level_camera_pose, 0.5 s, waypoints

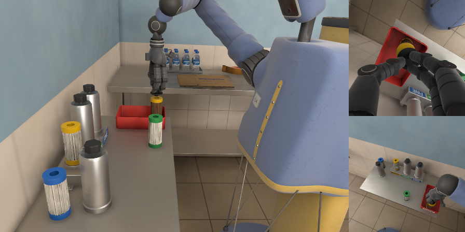R -67 331 1116, 0 100 0, 47 0 -88, 5, tips 0 -14 177, 15 14 178, -15 12 177. Base. Camera 511, 2 39 92, 100 -5 0
R483583529500600500547500412005t500500500i500500500m500500500 B500500500

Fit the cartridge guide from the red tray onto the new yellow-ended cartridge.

R477577502500600500547500412000t500508497i500493497m500497499
